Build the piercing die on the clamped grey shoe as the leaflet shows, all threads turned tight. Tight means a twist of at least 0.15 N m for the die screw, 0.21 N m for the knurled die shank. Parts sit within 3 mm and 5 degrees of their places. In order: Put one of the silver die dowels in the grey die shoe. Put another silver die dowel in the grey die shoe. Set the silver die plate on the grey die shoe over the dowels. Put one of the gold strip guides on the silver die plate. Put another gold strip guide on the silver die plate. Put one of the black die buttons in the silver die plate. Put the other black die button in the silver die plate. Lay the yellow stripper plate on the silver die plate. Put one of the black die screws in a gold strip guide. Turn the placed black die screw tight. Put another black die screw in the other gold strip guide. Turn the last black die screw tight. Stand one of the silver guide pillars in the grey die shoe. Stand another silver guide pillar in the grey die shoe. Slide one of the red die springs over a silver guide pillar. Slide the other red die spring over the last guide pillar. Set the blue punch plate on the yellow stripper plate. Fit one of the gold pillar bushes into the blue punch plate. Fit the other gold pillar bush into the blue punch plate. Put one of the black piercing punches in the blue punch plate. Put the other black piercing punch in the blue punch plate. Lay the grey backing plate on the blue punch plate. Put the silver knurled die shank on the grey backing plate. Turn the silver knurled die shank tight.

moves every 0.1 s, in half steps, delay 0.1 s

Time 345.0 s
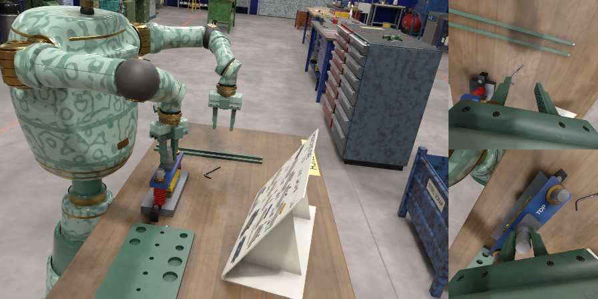C525 R470639518500600501569499572029e461558450 L512630570500600500599500489049e494562639

hold
R499496502500454500510
R499496502500410500500e497526490
R498498499500392500500
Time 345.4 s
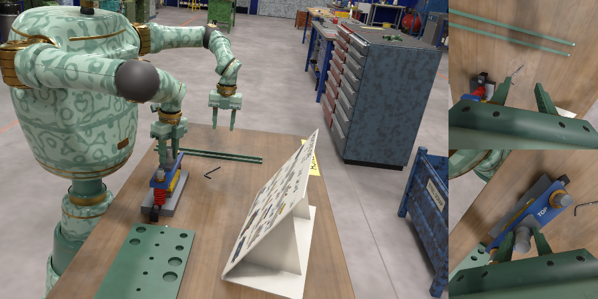C525 R470638518500600501543499590039e460560449 L512630571500600500599500489049e494562639

R498500499500392500500
R498500499498392499500
R500500500498392499500
R500500500500392500500e495534493
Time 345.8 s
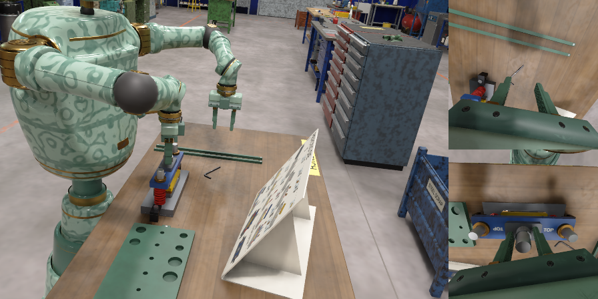C525 R470638518500600500465500594039e460566448 L512630571500600500599500489049e494562639

R498500499500392500500
R498500499500392500500
R500500500500392500500
R499500502500392500500
